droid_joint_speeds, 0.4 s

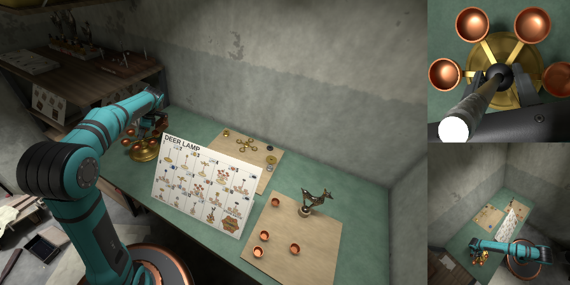R joints -8 2 106 24 81 65, 617 164 120, -19 38 -91, 90 45 0, 36. Camera -76 -372 805, 72 16 -67, 24 -97 2

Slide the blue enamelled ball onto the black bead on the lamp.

[0.01, -0.01, -0.02, 0.00, 0.02, 0.01, 0.57]
